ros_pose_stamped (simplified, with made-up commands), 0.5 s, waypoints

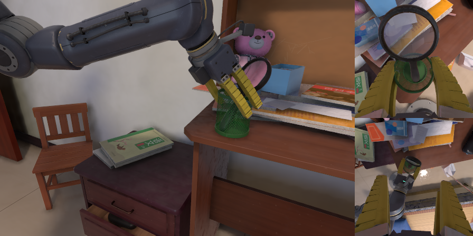R 654 -196 618, 0 0 -100, 3 -100 0, 110. L 641 -180 380, 58 -20 -79, -32 -95 0, 75. Camera 218 -428 538, 63 68 -39, 74 -68 1
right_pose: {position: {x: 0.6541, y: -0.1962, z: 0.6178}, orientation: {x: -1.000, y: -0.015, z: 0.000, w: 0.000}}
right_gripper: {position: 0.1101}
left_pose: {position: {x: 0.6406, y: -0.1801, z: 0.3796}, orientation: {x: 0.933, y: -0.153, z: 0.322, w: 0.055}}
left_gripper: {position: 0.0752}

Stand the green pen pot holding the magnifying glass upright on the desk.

right_pose: {position: {x: 0.6542, y: -0.1963, z: 0.6177}, orientation: {x: -1.000, y: -0.015, z: 0.000, w: 0.000}}
left_pose: {position: {x: 0.6400, y: -0.1802, z: 0.3772}, orientation: {x: 0.933, y: -0.154, z: 0.322, w: 0.053}}
left_gripper: {position: 0.1102}
